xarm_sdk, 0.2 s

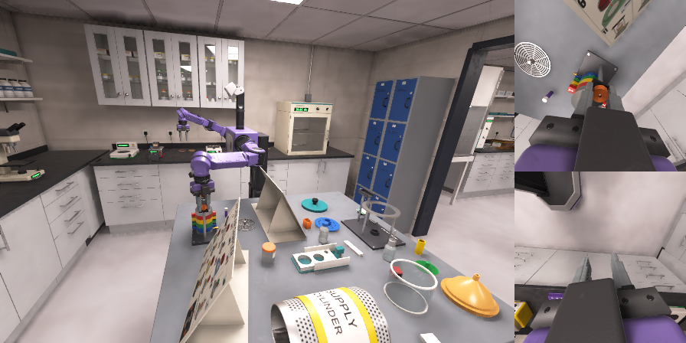R 450 -299 312, 0 0 -100, 98 19 0, 38. L 395 691 182, 0 0 -100, 97 24 0, 27. Base. Camera 462 1578 646, -32 -89 -32, -95 32 4
right.set_servo_cartesian([450.4, -298.8, 312.1, -180.0, 0.1, 101.0])
right.set_gripper_position(346)
left.set_servo_cartesian([394.5, 691.4, 182.5, -179.8, -0.3, 104.0])
left.set_gripper_position(248)
base.move(0.0, 0.0, 0.0)

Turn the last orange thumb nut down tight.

right.set_servo_cartesian([450.9, -298.4, 311.9, -180.0, 0.1, 101.0])
left.set_servo_cartesian([395.6, 691.8, 182.3, -179.8, -0.3, 68.0])
left.set_gripper_position(212)
